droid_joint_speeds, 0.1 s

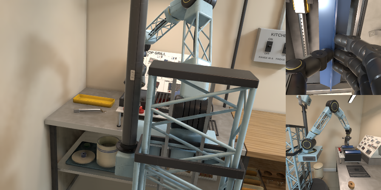R joints 1 31 38 106 -19 47 -45, 621 318 183, 1 10 -100, 1 100 10, 0, tips 0 -11 175, 30 10 178, 0 9 178, -30 9 178. Torso joints 480. Base. Camera -841 68 671, 94 12 -33, 16 -98 8

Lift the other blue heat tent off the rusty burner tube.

[0.03, -0.08, 0.04, -0.04, 0.07, 0.11, -0.04, 1.00, 0.000, 0.000, 0.000, 0.000, 0.000, 0.000, 0.000, 0.000, 0.000, 0.000, 0.000, 0.000, 0.000, 0.000, 0.000, 0.00]
